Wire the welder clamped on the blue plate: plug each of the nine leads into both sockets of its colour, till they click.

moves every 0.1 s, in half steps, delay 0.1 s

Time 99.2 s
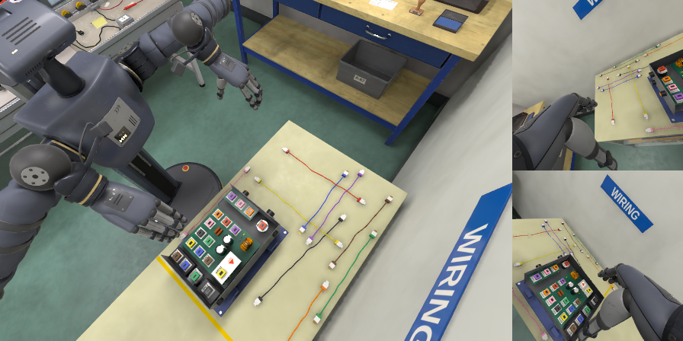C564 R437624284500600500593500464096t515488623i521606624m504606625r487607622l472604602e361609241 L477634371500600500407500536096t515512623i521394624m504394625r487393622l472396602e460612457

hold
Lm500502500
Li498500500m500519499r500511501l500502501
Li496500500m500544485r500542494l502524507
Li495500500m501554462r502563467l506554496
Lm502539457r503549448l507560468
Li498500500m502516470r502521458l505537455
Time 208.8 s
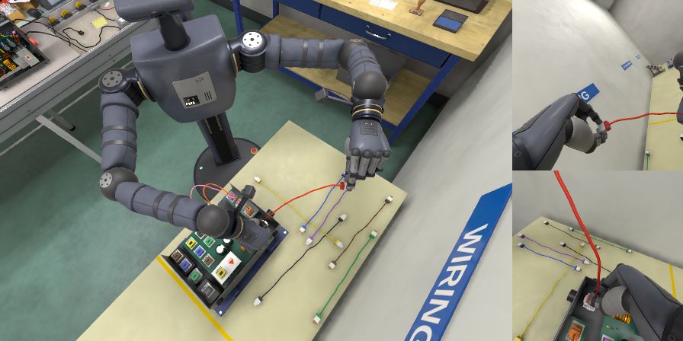C564 R491678288507589545573526437000t517540625i520551626m506545563r490543556l478542551e396641310 L543622297486573434515568572005t516468624i516442625m506455563r490457556l478458551e571638416

R501496502t499513496i499489496
Rt499514496i499488496
Rt499513496i499489496r499500500
Rt500514495i500487495
Ri501487495
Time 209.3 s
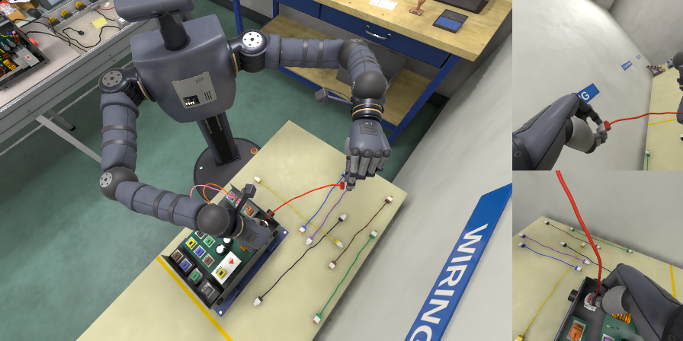C564 R492678288506589545573526437000t515540626i517552626m506545563r490543556l478542551e396641310 L543622297486573433515568572005t516468624i516442625m506455563r490457556l478458551e571638416

Rt501509497i501492497m500500502r500500501l500500501 L497502500501502502500
Rt501496499i500506500m500499506r501497503l501497503 L492504499505504504500
Rt500484499i498519500m500498508r500498505l501498505 L484510494509506509500
R499498498t501482499i499520500m500500506r500499508l501498507 L475514489515508514500
R496494498t500485499i499516499m500501504 L468520486518510519500
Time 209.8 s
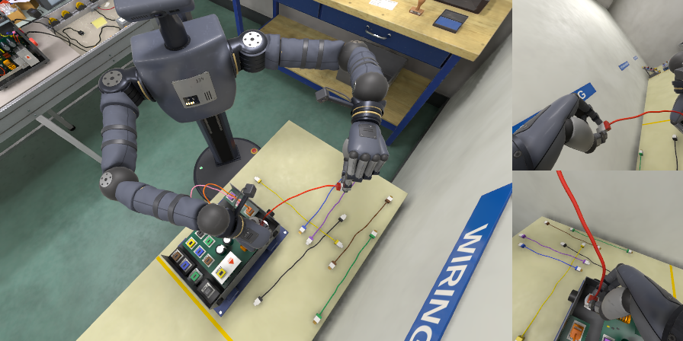C564 R492678288507589545573526437013t515527625i515567626m506543570r490540562l479539556e396641310 L540624296478577439514564576005t516468624i516442625m506455563r490457556l478458551e570638413

R496488498t500493500i500506500m500500502r500500504 L463524487521512522500
R494478495m500500502r500500502l500500501 L461526486522514521500
R491466491m500500502l500500501 L461524486524516522500
R489458491496498498500m500500502e490474497 L459524485524514522500
R489454491492496496500 L459526485524514522500
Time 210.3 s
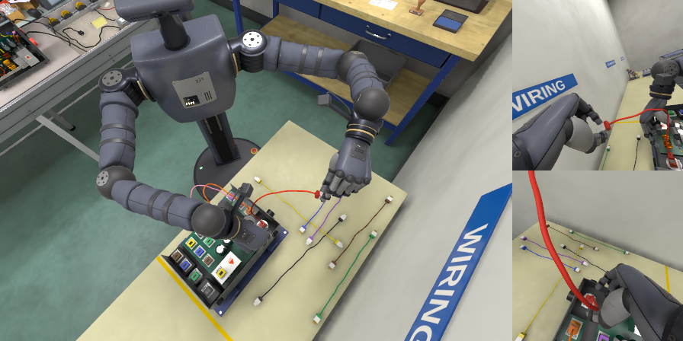C564 R490670286507590544574525437023t515520625i515573626m506544574r490540566l478539559e395637310 L528631293455580461512549586005t516468624i516442625m506455563r490457556l478458551e568640402

R490452493485494493500 L459526485522514524500
R493452493481492491500 L461526484522514524500
R494456495477490489500 L462526485522514521500
R493458493475490489500 L461528486522514521500
R491460491473490487500 L459528485524514522500
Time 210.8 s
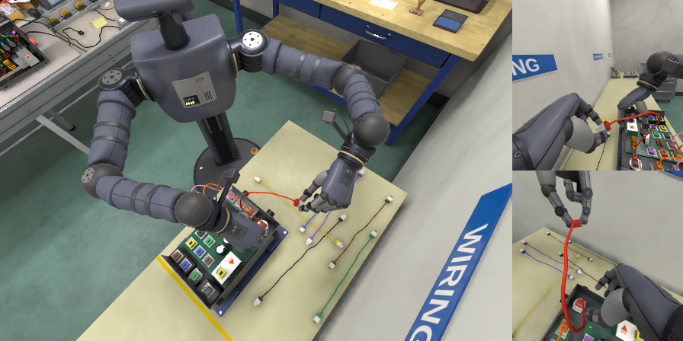C564 R488658284512596527580507440023t515520625i515573626m506544574r490540566l478539560e389632309 L517638290435574485516533593005t516468624i516442625m506455563r490457556l478458551e563643391

R492464489473490487500 L459528485524514522500
R491472487475490489500 L459528485522514524500
R488476484476490488500 L459528485522514524500e475512459
R487478482476490488500 L459528485522514521500
R486478481473490487500e470502499 L459526485522514521500
